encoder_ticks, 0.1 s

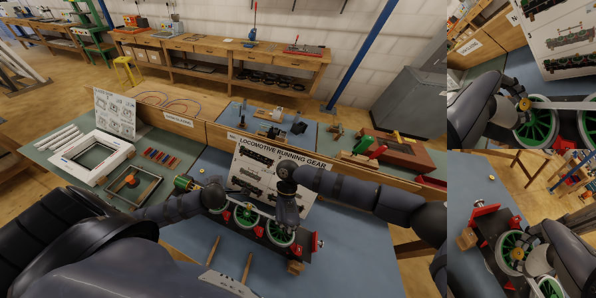R joints 74 17 -106 88 100 -96 -137, 384 -93 160, 1 1 -100, -87 -50 -1, 22, tips 15 28 125, 23 65 125, 7 64 125, -10 40 66, -21 39 60. L joints 0 29 -39 131 -14 -101 71, 377 187 159, 0 1 -100, -86 -50 0, 22, tips 15 -27 124, 24 -64 125, 6 -64 125, -10 -40 66, -22 -39 59. Torso joints 901. Base. Camera 121 35 771, 60 30 -74, 45 -89 0
2893,2245,843,3054,3187,956,485,22,15,28,125,23,65,125,7,64,125,-10,40,66,-21,39,60,2050,2381,1601,3533,1891,901,2860,22,15,-27,124,24,-64,125,6,-64,125,-10,-40,66,-22,-39,59,901,0,0,2048

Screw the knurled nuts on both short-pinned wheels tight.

2892,2245,843,3053,3187,955,485,5,16,40,121,23,62,124,6,60,123,-10,40,65,-21,39,60,2051,2381,1602,3532,1892,902,2860,3,17,-48,118,23,-58,123,6,-58,122,-10,-40,63,-21,-39,57,901,0,0,2048
